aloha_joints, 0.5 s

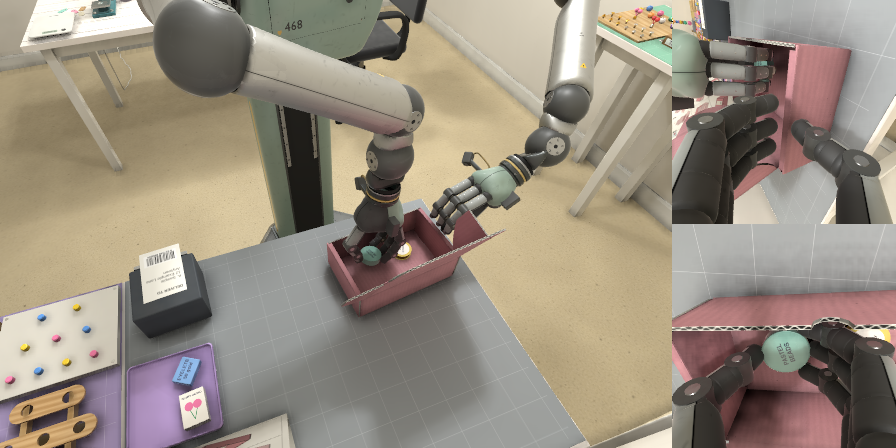R joints 101 9 -121 104 -67 0 94, 462 -57 44, 6 -13 -99, 2 99 -13, 38, tips 0 -27 144, 23 20 145, 0 29 147, -23 20 145. L joints 77 57 -106 102 -25 31 49, 492 98 85, -4 -85 -53, 1 53 -85, 11, tips 0 16 145, 23 -14 147, 0 -13 147, -23 -13 147. Torso joints 733. Base. Camera 847 -313 686, -58 27 -77, 45 89 -2
[1.344, 0.990, -1.842, 1.775, -0.435, 0.542, 0.855, 0.09, 0.000, 0.016, 0.145, 0.023, -0.014, 0.147, 0.000, -0.013, 0.147, -0.023, -0.013, 0.147, 1.756, 0.150, -2.105, 1.817, -1.173, 0.008, 1.648, 0.30, 0.000, -0.027, 0.144, 0.023, 0.020, 0.145, 0.000, 0.029, 0.147, -0.023, 0.020, 0.145, 0.733, 0.000, 0.000, 0.000]

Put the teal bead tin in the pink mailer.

[1.343, 0.990, -1.842, 1.773, -0.434, 0.543, 0.854, 0.09, 0.000, 0.015, 0.145, 0.023, -0.014, 0.147, 0.000, -0.014, 0.147, -0.023, -0.014, 0.147, 1.705, 0.155, -2.113, 1.793, -1.163, -0.039, 1.625, 0.32, 0.000, -0.028, 0.144, 0.023, 0.021, 0.145, 0.000, 0.030, 0.147, -0.023, 0.020, 0.145, 0.733, 0.000, 0.000, 0.000]
